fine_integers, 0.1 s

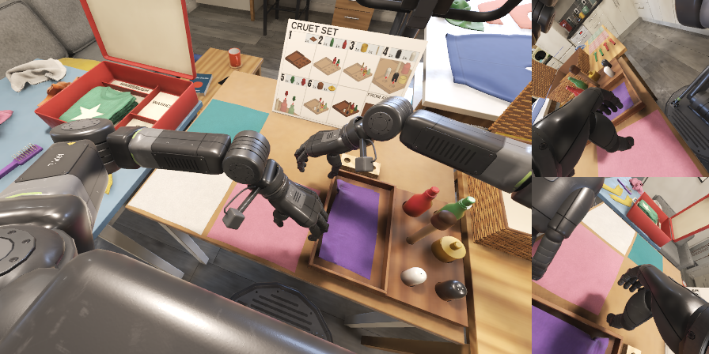R 450 26 109, 0 -4 -100, 4 100 -4, 60, tips 15 9 124, 21 84 126, 4 85 125, -12 85 122, -28 87 110. L 278 33 109, 0 -3 -100, 3 100 -3, 60, tips 15 -9 125, 21 -84 125, 4 -85 125, -13 -85 122, -28 -87 109. Base. Head 20 54. Camera 81 26 608, 51 20 -84, 34 -94 -1
45013,2585,10905,-575,-31393,686,6011,1501,935,12422,2090,8428,12551,389,8465,12499,-1226,8465,12193,-2799,8731,10954,27784,3258,10900,525,31379,-493,5998,1456,-922,12478,2090,-8378,12522,385,-8461,12548,-1272,-8493,12154,-2773,-8701,10878,0,0,0,3507,9481

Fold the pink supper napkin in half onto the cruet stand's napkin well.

43843,5503,10297,-573,-31354,569,6069,1506,929,12422,2087,8448,12551,385,8446,12496,-1222,8485,12194,-2796,8728,10956,26864,6405,10208,526,31405,-72,6012,1462,-919,12478,2085,-8338,12518,389,-8479,12551,-1269,-8512,12155,-2777,-8717,10875,1,3,2,3483,9481
